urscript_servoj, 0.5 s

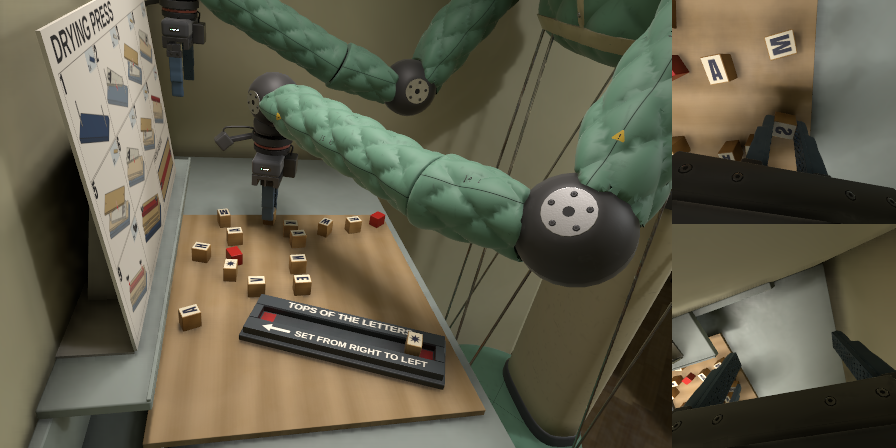R joints 31 -10 -1 85 -10 -116 2, 852 -122 214, 0 0 -100, 0 -100 0, 110. L joints 31 27 -58 98 40 -93 45, 669 77 45, 0 0 -100, -16 -99 0, 25. Torso joints 945. Camera 663 857 487, -13 -85 -51, -99 9 11
servoj([0.5473, -0.1816, -0.0122, 1.4832, -0.1668, -2.0260, 0.0305]) # right
rq_move(0) # right
servoj([0.5479, 0.4798, -1.0076, 1.7071, 0.6995, -1.6168, 0.7780]) # left
rq_move(198) # left
set_torso([0.945])

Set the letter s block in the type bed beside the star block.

servoj([0.5470, -0.1820, -0.0129, 1.4844, -0.1673, -2.0266, 0.0309]) # right
servoj([0.5404, 0.5589, -0.9652, 1.8377, 0.7474, -1.6810, 0.7872]) # left
rq_move(253) # left
